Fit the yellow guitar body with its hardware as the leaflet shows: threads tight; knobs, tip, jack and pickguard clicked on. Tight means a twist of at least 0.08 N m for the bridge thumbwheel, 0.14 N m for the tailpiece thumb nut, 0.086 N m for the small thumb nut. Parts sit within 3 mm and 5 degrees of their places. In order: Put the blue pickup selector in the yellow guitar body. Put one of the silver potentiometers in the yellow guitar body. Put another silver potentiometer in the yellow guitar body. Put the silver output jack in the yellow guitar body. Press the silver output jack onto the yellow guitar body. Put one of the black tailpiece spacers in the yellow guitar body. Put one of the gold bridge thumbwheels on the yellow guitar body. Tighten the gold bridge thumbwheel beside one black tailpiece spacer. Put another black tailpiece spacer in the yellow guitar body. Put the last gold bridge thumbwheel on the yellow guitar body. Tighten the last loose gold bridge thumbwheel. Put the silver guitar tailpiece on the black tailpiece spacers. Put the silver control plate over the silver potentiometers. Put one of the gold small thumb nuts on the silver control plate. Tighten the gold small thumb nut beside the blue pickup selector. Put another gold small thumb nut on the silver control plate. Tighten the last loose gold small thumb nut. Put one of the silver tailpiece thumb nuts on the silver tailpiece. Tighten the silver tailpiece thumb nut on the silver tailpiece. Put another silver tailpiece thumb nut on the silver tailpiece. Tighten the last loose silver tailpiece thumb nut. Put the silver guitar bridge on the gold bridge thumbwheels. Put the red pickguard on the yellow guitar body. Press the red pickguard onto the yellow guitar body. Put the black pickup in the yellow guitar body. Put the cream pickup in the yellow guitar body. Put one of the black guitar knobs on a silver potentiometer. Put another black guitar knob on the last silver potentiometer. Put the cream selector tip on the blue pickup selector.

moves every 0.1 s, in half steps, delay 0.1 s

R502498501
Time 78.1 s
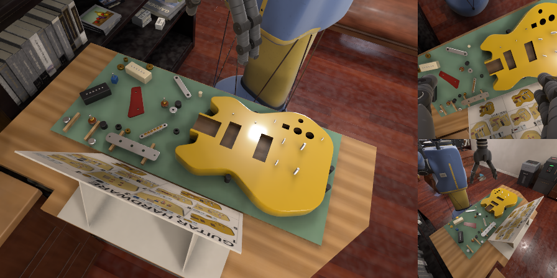C558 R511595377500600500564500423152t500408677i515590678m485590678e486500487

hold
hold
R504498501
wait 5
Rt500501500i500499500m500499500
R502494501t500509500i500491500m500491500
R502490501t500512500i500488500m500488500
Rt500511499i500489499m500489499
R504496501t500508499i500490499m500490499
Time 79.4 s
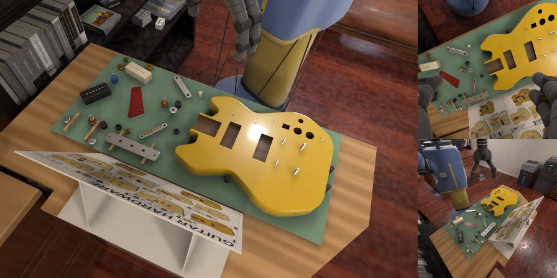C558 R511594377500600500564500423138t500419677i515579679m485579679e486500488

Rt500506500i500489500m500489500
Rt500506500i500488500m500488500
Rt500506500i500488500m500488500
Rt500507500i500488500m500488500
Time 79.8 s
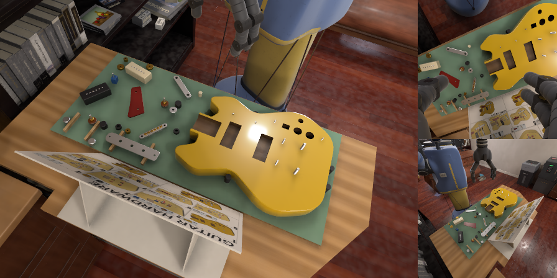C558 R511594377500600500564500423115t500427677i515565678m485565678e486500488

R504496501t500508500i500488500m500488500
R506496502t500509500i500488500m500488500
Rt500509500i500488497m500488497
Rt500509500i500488491m500488491
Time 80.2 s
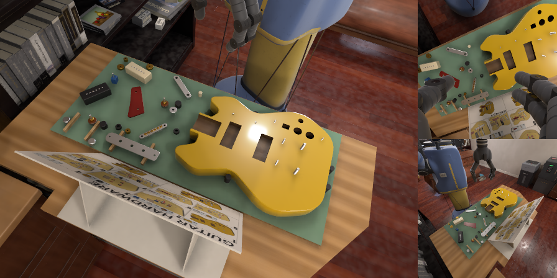C558 R512593377500600500564500423091t500437677i515551678m485551678e486500488

Rt500510500i500487484m500487484
Rt500510500i500488486m500488486
Rt500511494i500489491m500489491 B499502503
Rt500512488i500490497m500490497 B496510515
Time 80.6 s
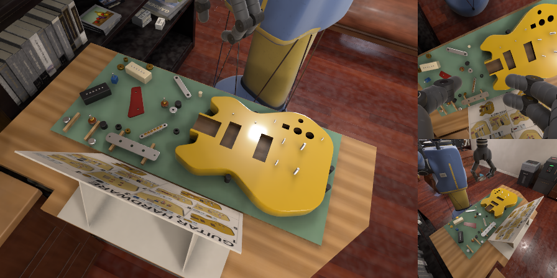C558 R512593377500600500564500423061t500450677i515533662m485533662e486500488

Rt500512484i500489499m500489499 B492523532
Rt500512488i500495500m500495500 B487534548
Rt500509493i500495500m500495500 B484541558
Rt500507498 B483543561
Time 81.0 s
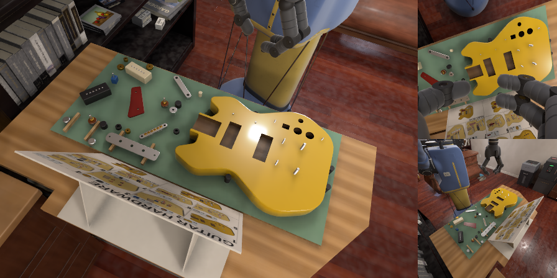C558 R539594365501600500572500431034t500466660i515523660m485523660e499500475

Rt500505500 B484539556
Rt500505500 B488530544
Rt500503500 B493518527
Rt500506498i500496499m500496499
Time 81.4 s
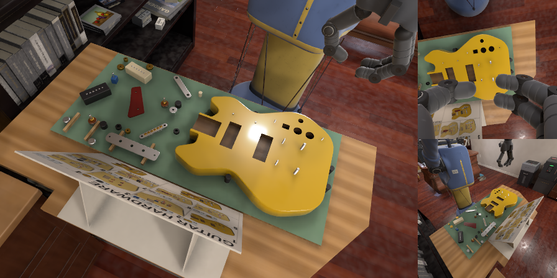C558 R579593352500600501581501442025t500473659i515521660m485521660e524500455

Rt500501500i500499500m500499500
Rt500506498i500496498m500496498
Rt500502501i500502501m500502501
Ri500502501m500502501
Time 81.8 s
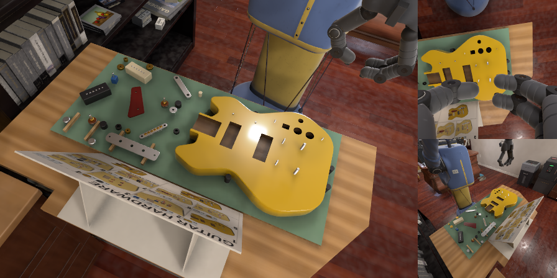C558 R579593352501600501582500442017t500478657i515518659m485518659e526500453

hold
hold
hold
R479506512500498500500t500502500i500499500m500499500
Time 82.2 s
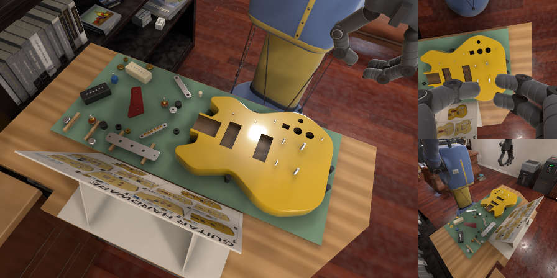C558 R579593352500600501582500442019t500478658i515520660m485520660e527500453

R453516524500494500500t500505498i500496498m500496498
R424526535500490500500t500502499i500498499m500498499
R405530541500488500500t500504498i500496498m500496498e413504535
R397534546500488500500t500500501i500500501m500500501e411504543
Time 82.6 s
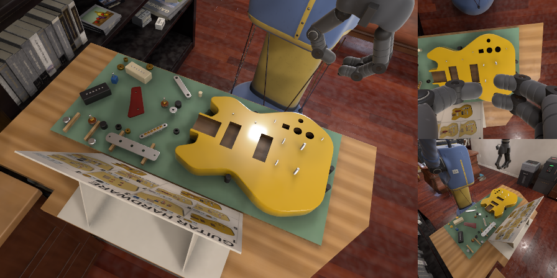C558 R568598357500600500585500447014t500481657i515518659m485518659e517500456

R394534548500488500500t500499501i500501501m500501501e412506545
R395534546500486500500e416508545
R397534544500486500500e423510545
R397536546501488503500e425512546
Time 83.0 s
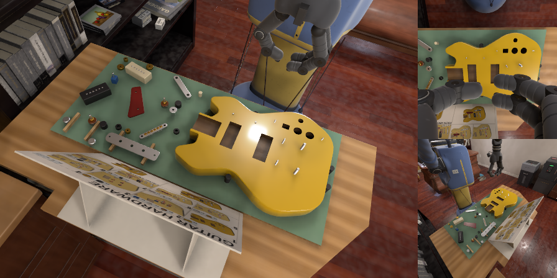C558 R545605367501600500589499455014t500481658i515518660m485518660e498501466

R397536546501488503500e431514546
R397534544500486500500e434514549
R395534546500486500500e435514551
R397532546499488502500e440514549
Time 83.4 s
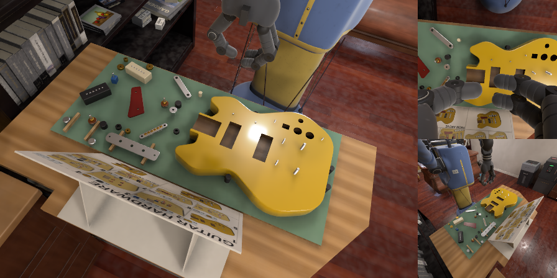C558 R522614376501600500593499464014t500481658i515518660m485518660e482503477

R397536546501488503500e443518548
R397536544501488503500e445520547
R396534544502486501500e447520549
R395534546500486500500e449522550
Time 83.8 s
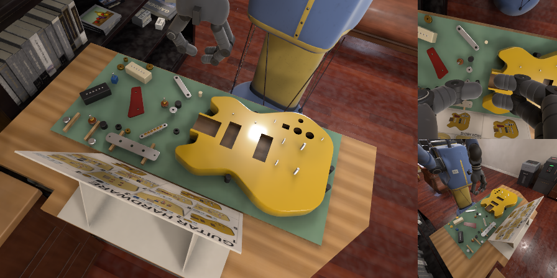C558 R499622386501600500596499473014t500481658i515518660m485518660e469507489

R397534546499488502500e431544546
R397534546499488502500e429550545
R396536544501488503500
R396536544501488503500e448540545
